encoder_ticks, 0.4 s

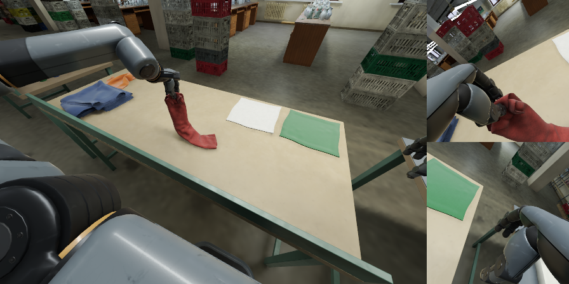R joints 108 108 -102 111 -98 62 -133, 529 -365 1000, 0 0 -100, 94 -33 0, 70, tips 17 4 123, 27 90 125, 6 90 124, -16 90 121. L joints 118 114 -113 113 -107 54 -132, 542 394 1013, 17 6 -98, -93 -31 -18, 0, tips 17 -39 123, 24 -56 125, 6 -55 125, -13 -48 121. Torso joints 561. Base. Head 24 48. Camera 122 32 1314, 61 27 -74, 41 -91 0
3272,3274,887,3305,932,2754,533,70,17,4,123,27,90,125,6,90,124,-16,90,121,3392,3340,765,3337,825,2667,541,0,17,-39,123,24,-56,125,6,-55,125,-13,-48,121,561,0,0,2048,2322,2594

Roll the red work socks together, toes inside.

3272,3274,887,3305,932,2754,533,70,17,4,123,27,90,124,6,90,124,-16,91,121,3349,3313,751,3281,791,2637,592,0,22,-72,106,22,-35,115,6,-43,119,-13,-48,121,561,0,0,2048,2323,2594
